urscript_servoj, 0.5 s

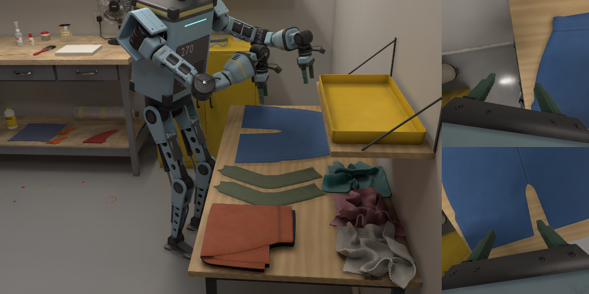R joints 62 -3 -58 86 40 -109 48, 432 59 943, 8 4 -100, 31 -95 -1, 87. L joints 51 50 -34 91 56 -94 26, 510 406 940, 18 1 -98, 7 -100 0, 82. Torso joints 504. Base. Camera 1391 -1769 1717, -49 75 -45, 84 54 -4
servoj([1.0795, -0.0523, -1.0171, 1.4944, 0.7064, -1.9025, 0.8323]) # right
rq_move(53) # right
servoj([0.8974, 0.8706, -0.5938, 1.5897, 0.9707, -1.6333, 0.4503]) # left
rq_move(65) # left
set_torso([0.504])
set_base([0.000, 0.000, 0.0000])

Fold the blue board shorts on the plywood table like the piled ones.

servoj([1.0960, -0.0909, -1.2583, 1.6110, 0.7557, -1.7869, 0.8458]) # right
rq_move(87) # right
servoj([1.0205, 0.6350, -0.6778, 1.3050, 0.7625, -1.4429, 0.4550]) # left
rq_move(95) # left
